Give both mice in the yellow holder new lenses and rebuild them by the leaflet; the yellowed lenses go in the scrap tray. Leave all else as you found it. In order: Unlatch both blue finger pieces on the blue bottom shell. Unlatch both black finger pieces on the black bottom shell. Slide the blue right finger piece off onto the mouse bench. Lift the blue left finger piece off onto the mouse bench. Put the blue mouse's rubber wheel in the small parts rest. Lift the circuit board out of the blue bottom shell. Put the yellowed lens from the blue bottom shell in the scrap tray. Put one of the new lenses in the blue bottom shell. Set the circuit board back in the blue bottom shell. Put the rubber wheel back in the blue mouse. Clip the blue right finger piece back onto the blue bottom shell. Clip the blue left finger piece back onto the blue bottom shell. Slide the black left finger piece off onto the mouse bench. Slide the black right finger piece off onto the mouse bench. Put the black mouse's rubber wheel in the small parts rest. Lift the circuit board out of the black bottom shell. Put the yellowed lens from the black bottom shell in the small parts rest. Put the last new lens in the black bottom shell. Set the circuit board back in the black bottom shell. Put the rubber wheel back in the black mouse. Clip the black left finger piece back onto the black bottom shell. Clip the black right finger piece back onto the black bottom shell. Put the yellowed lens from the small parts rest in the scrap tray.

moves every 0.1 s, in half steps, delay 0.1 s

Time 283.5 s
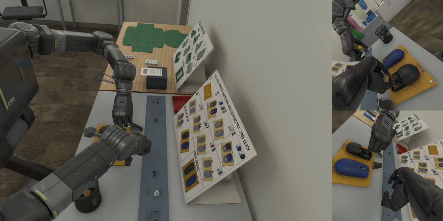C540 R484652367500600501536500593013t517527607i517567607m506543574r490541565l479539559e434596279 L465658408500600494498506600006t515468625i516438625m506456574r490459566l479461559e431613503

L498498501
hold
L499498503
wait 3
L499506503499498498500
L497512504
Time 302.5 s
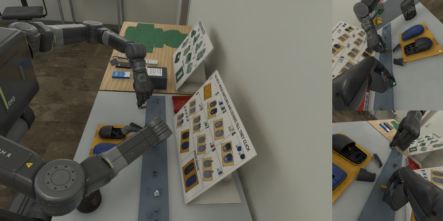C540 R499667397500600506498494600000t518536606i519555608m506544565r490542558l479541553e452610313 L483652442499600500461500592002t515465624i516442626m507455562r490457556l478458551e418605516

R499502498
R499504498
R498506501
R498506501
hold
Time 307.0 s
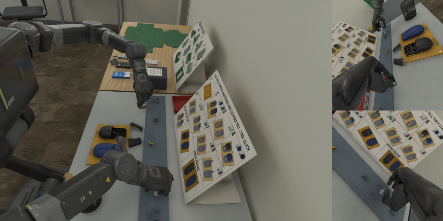C540 R506662343506600502596494528005t517533606i518561608m506543574r490540566l479539559e429600276 L483652441499600500461500592002t515465624i516443625m507455563r489457556l478458551e418605516

hold
hold
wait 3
R497498504
hold
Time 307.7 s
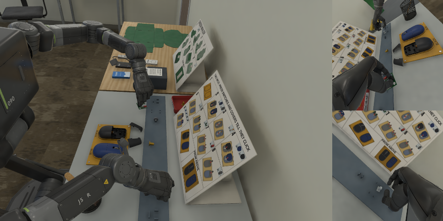C540 R506663341506600502597494522005t517533606i518561608m506543574r490540566l479539559e429600275 L483652441499600500461499592002t515465624i516443625m507455563r489457556l478458551e418605516

hold
hold
R497508506497504499500
R496516514497508499500
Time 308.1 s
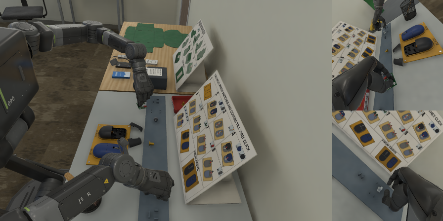C540 R506663341506600502597494522005t517533606i518561608m506543574r490540566l479539559e429600275 L483652441499600500461499592002t515465624i516443625m507455563r489457556l478458551e418605516

R496520514
R497516508
R498516501
R497514499
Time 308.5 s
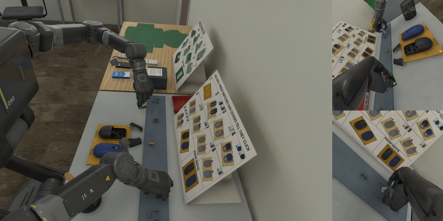C540 R506667343506600500598494519005t517533606i518561608m506543574r490540566l479539559e431603277 L483652441499600500461499592002t515465624i516443625m507455563r489457556l478458551e418605516

R497508499
hold
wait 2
Rt500505500i501495500
hold
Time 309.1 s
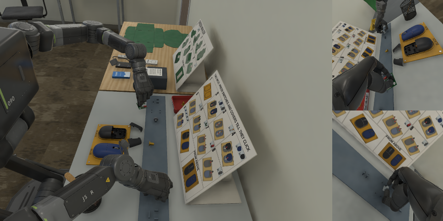C540 R506668343506600500598494518005t517533606i518561608m506543574r490540566l479539559e431604277 L483652441499600500461499592002t515465624i516443625m507455563r489457556l478458551e418605516

Ri500495500
Ri500495500
Rt500497500i500499500
Rt501499498i501498498r500500499l500501500
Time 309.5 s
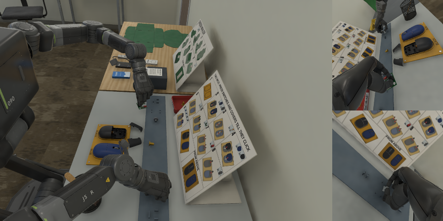C540 R506668343506600500598494519000t517537607i518556609m506543574r490540566l479539559e431604277 L483652441499600500461499592002t515465624i516443625m507455563r489457556l478458551e418605516

Rt501503497i501496497m500500497r500500497l500501498
Rt501506497i501493497l501500497
R500496500m500500497r500500497l501500497
R498492501i501494497m500500497r500500497l501501498
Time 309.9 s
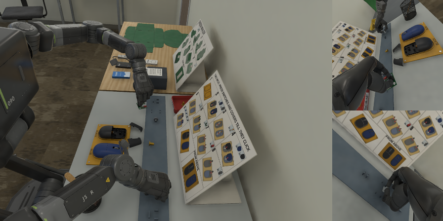C540 R506668343506600500598494519000t518535606i519554608m507543571r490540563l479539557e431604277 L483652441499600500461499592002t515465624i516443625m507455563r489457556l478458551e418605516

R497486499t500506497m500500497l500500498
R497478499m500500497r500500497l500500498
R494478505500498500500m500500497l500500498
R487486518500490500500m500500497r499500497l500501498
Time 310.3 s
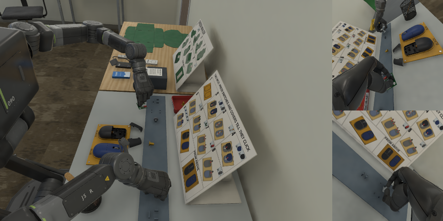C540 R506666343506600500598494519000t517535606i519554608m507544568r491540560l479539554e430603277 L483652441499600500461499592002t515465624i516443625m507455563r489457556l478458551e418605516

R477494534500480500500
R465496550500468500500m500500497r500501498l500501498e505492502
R458494563500462500500e510490506
R455492564500460500500
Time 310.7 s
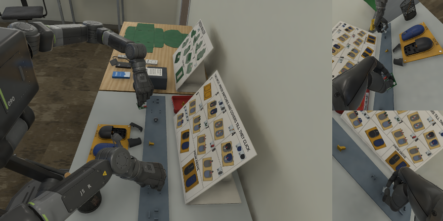C540 R501665351506600501594494534000t517535606i519554608m507544564r490541557l479541552e431602277 L483652441499600500461499592002t515465624i516443625m507455563r489457556l478458551e418605516

R454492567500458500500m500502499r499501499l500501499
R452494568501458502500
R452494568501458502500
R453492565500458500500r500502499
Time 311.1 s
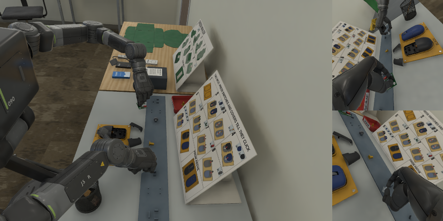C540 R492664364505600503581494559000t517535606i519554608m507545562r490542556l478542551e433601279 L483652441499600500461499592002t515465624i516443625m507455563r489457556l478458551e418605516

R456492566502458499500e523490522
R454494567502458499500e525488525
R455494564500460500500
R453492565500460500500
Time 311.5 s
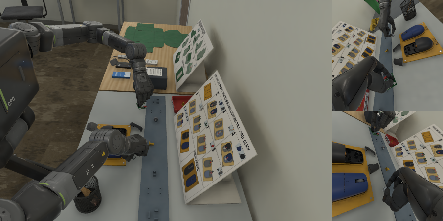C540 R482662379505600505558494581000t517535606i519554608m507545562r490543555l478542550e439599285 L483652441499600500461500592002t515465624i516443625m507455563r489457556l478458551e418605516

R453494565501460502500
R456494566501458502500
R456494566500458500500
R454492567500458500500
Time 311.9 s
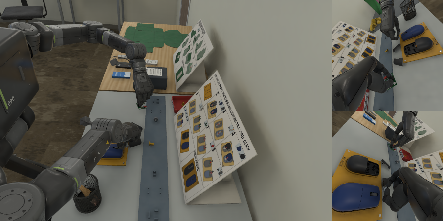C540 R473662392503600505532494594000t517535606i519554608m507545562r490543555l478542550e445598293 L483652442499600500461499592002t515465624i516443625m507455563r489457556l478458551e418605516

R453492565500460500500
R455492564500460500500e531496554
R460500557500464500500e527500551
R469510544503472501500e519508544
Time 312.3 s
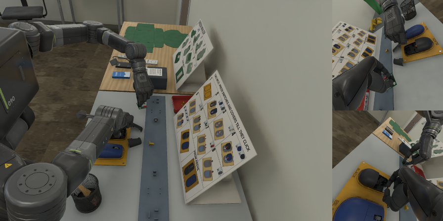C540 R464661405501600505506494600000t517535606i519554608m507545562r490543555l478542550e451597303 L483652442499600500461499592002t515465624i516443625m507455563r489457556l478458551e418605516

R482514525503484501500e509514525
hold
R496500500500498500500
hold
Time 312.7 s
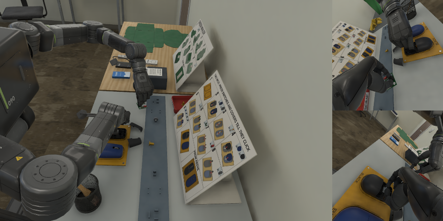C540 R462663409500600506499494600000t517535606i519554608m507545562r490543555l478542550e452599306 L483652442499600500461500592002t515465624i516443625m507455563r489457556l478458551e418605516

hold
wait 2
R498498496
hold
hold
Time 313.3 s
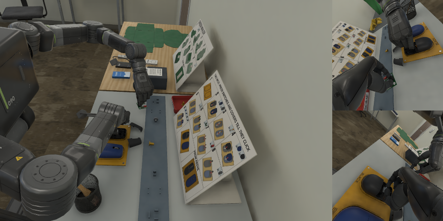C540 R462663408500600506498494600000t517535606i519554608m507545562r490543555l478542550e452599306 L483652442499600500461500592002t515465624i516443625m507455563r489457556l478458551e418605516

hold
R496506497505504504500
R495514498509506509500
R493516499510506511500
R494512501506504508500
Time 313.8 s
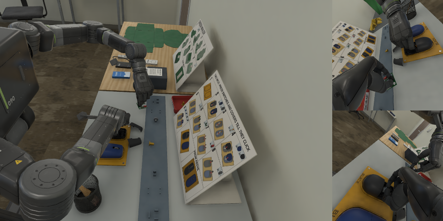C540 R461665409497599510501490600000t517535606i519554608m507545562r490543555l478542550e451601305 L483652442499600500461500592002t515465624i516443625m507455563r489457556l478458551e418605516

R496510500
R497510499
hold
hold
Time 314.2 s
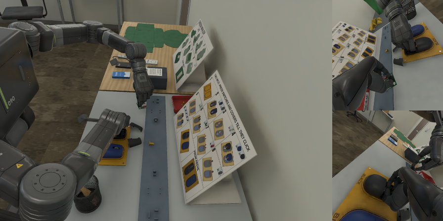C540 R460667409494599512503488599000t517536606i519554608m507545562r490543555l478542550e450604305 L483652442499600500461500592002t515465624i516443625m507455563r489457556l478458551e418605516

hold
hold
hold
hold
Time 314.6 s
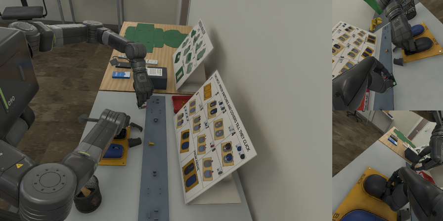C540 R460667409494599512503488599000t517536606i519554608m507545562r490543555l478542550e450604305 L483652442499600500461500592002t515465624i516443625m507455563r489457556l478458551e418605516

Rt501505498i501495497
Rt500502499i500498499
Rt500499500i500501500
hold
Rt500497500i500502500
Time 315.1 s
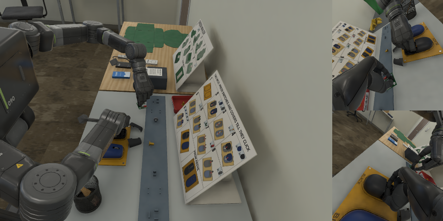C540 R460667409494599512503489599000t517535606i519555608m507545562r490543555l478542550e450604305 L483652442499600500461500592002t515465624i516443625m507455563r489457556l478458551e418605516

Rt500497500i500503500
Rt500496500i499504500
Rt500499501i499505500m500499505r500499502l500499501
Rm500498507r500498506l501498505
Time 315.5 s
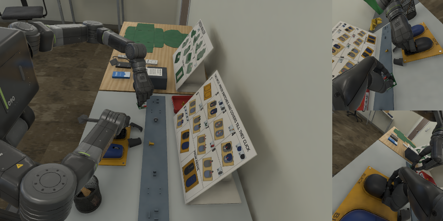C540 R460667409494599512503489599005t517532605i518559608m507545563r490543556l478542550e450604305 L483652442499600500461500592002t515465624i516443625m507455563r489457556l478458551e418605516

R499496498m500498507r500498504l500498504
R499492498m500500506r500498506l501499506
R499484498m500500505r500499505
R497480499m500500502r500499505l501500504
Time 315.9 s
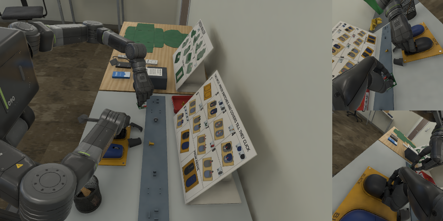C540 R460666409494599512503489599005t517532606i518562608m507543572r490540562l479539557e450604305 L483652442499600500461500592002t515465624i516443625m507455563r489457556l478458551e418605516

R497476499m499500502r500500502l500500502
R498476496r500500501
R507478483500504500500
R517482464497508499500
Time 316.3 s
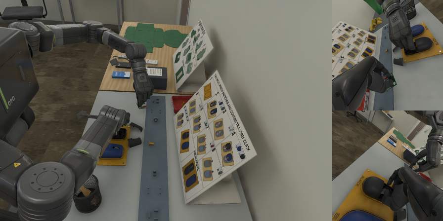C540 R460662409494599512503489599005t517532606i518562608m506543574r490540566l479539559e450602304 L483652442499600500461500592002t515465624i516443625m507455563r489457556l478458551e418605516

R529484439495514498500
R539482423495518498500e475474448
R545478413494520497500 Lt499490497r500499499
R547476412492520497500
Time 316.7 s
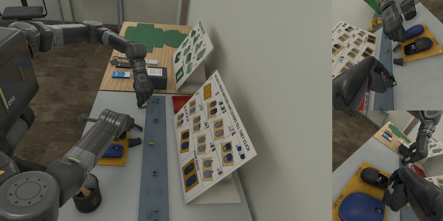C540 R467659397496600509513492599005t517532606i518562608m506543574r490540566l478539559e447598296 L483652442499600500461500592002t515465624i516443625m507455563r489457556l478458551e418605516

R545478413492518497500
R547480412492520497500
R546480415492520497500
R543478419493520499500e471478466 Lt502491497
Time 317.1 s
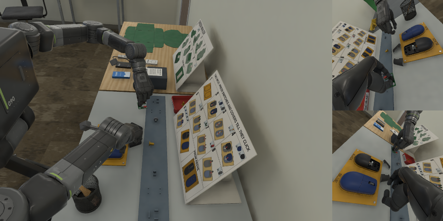C540 R477655379499600504526496596005t517532606i518562608m506543574r490540566l478539559e440594286 L483652442499600500461500592002t513465624i516443625m507455563r490457556l478458551e418605516

R534482435495514498500
R525488453495510498500
R513492473
hold
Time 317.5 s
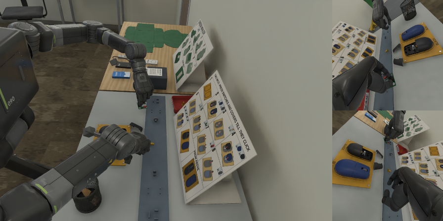C540 R484652367500600500535500594005t517532606i518562608m506543574r490540566l478539559e435591280 L483652441499600500461499592002t514465624i516443625m507455563r490457556l478458551e418605516

hold
hold
hold
Lt503491498
R498498501
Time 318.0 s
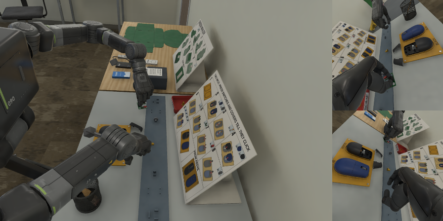C540 R484652366500600500535500594005t517532606i518562608m506543574r490540566l478539559e435591280 L483652441499600500461499592002t514465624i516443625m507455563r490457556l478458551e418605516

hold
R498498501
hold
hold
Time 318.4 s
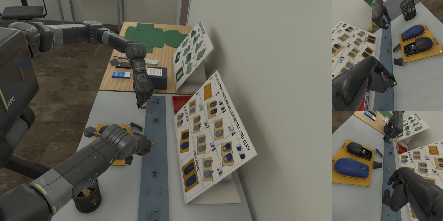C540 R484652367500600500535500594005t517532606i518562608m506543574r490540566l478539559e435591280 L483652441499600500461499592002t516465624i516443625m507455563r490457556l478458551e418605516

L486500482499506498500
L472502460499512498500
L456504437498522496500
L448504423500526496500
L443506417500528496500
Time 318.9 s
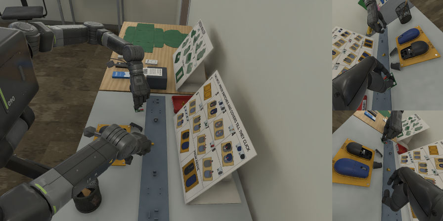C540 R484652367500600500535500594005t517532606i518562608m506543574r490540566l478539559e435591280 L477653433501600499470501595002t516465624i516443625m507455563r490457556l478458551e421607514

L442506415499528498500e534510471
L442506415499530498500
R498498501 L444504419498530496500
L454508434498524496500
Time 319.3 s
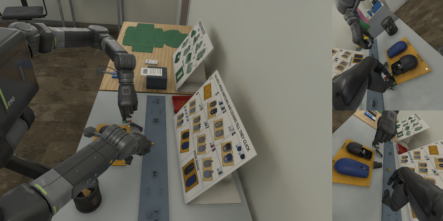C540 R484652367500600500535500594005t517532606i518562608m506543574r490540566l478539559e435591280 L466654416503600499490501599002t516465624i516443625m507455563r490457556l478458551e428610507

L467512454499516498500
L481510476
hold
Lt500490497
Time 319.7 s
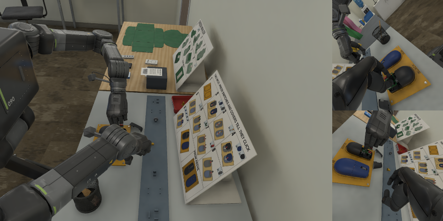C540 R484652367500600500535500594005t517532606i518562608m506543574r490540566l478539559e435591280 L461656408504600498500502600002t516465624i516443625m507455563r490457556l478458551e431612504

hold
hold
hold
hold
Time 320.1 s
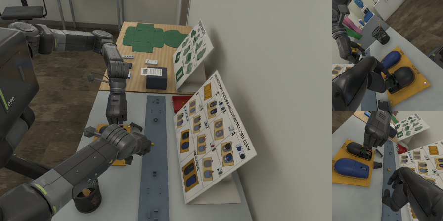C540 R484652367500600500535500594005t517532606i518562608m506543574r490540566l478539559e435591280 L461657408504600498499502600002t515465624i516443625m507455563r490457556l478458551e431612504

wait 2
L499502503499494498500
L499506503498488496500
L498506501
hold
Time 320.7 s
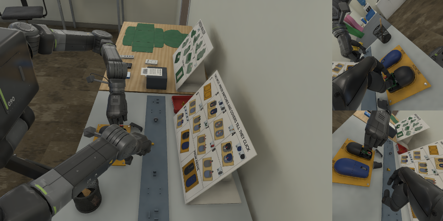C540 R484652367500600500535500594005t517532606i518562608m506543574r490540566l478539559e435591280 L461658408505600498494503600002t515465624i516443625m507455563r490457556l478458551e429613505

hold
hold
L498502501497498499500
L498506501496498500500
L498510501
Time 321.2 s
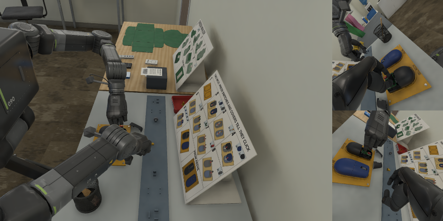C540 R484652367500600500535500594005t517532606i518562608m506543574r490540566l478539559e435591280 L461658408506600497493504600002t515465624i516443625m507455563r490457556l478458551e429613505

L498510501
L498508501
hold
Lt502490497i501508498
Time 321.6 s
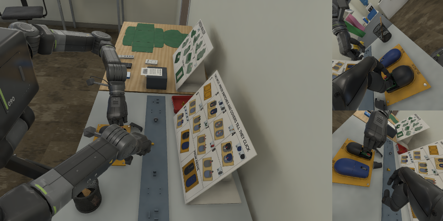C540 R484652367500600500535500594005t517532606i518562608m506543574r490540566l478539559e435591280 L461660408505600496493505600002t515465624i516443625m507455563r490457556l478458551e428614505

hold
hold
L497502499
L497506499i502510496
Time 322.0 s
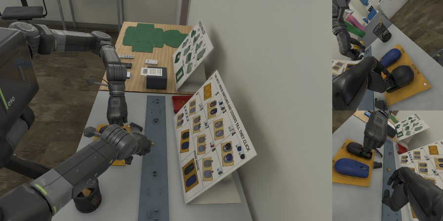C540 R484652367500600500535500594005t517532606i518562608m506543574r490540566l478539559e435591280 L461660408505600496493505600001t515465624i516442626m507455563r490457556l478458551e428614505

L497508499
L498508501503500501500
L498506501
hold
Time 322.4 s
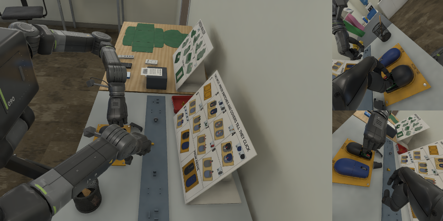C540 R484652367500600500535500594005t517532606i518562608m506543574r490540566l478539559e435591280 L461662408505600497493504600001t515464624i516442625m507455563r490457556l478458551e428615505

hold
hold
L496494500
L496488500
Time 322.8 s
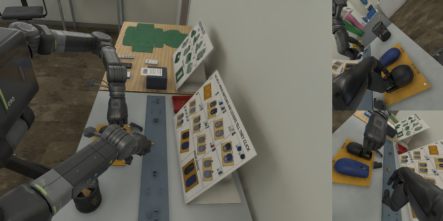C540 R484652367500600500535500594005t517532606i518562608m506543574r490540566l478539559e435591280 L461662408505600497493504600001t515464624i516442625m507455563r490457556l478458551e429615505

L498488501
hold
hold
hold
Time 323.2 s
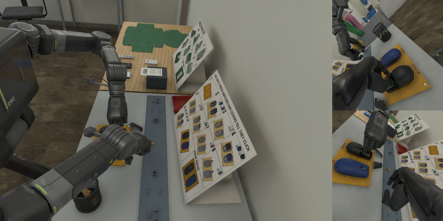C540 R484652367500600500535500594005t517532606i518562608m506543574r490540566l478539559e435591280 L461660408505600497493503600001t515464624i516442625m507455563r490457556l478458551e429614505

L498498501498504496500
L496498502496506493500
L496500502495506491500
L496500502496506493500
hold
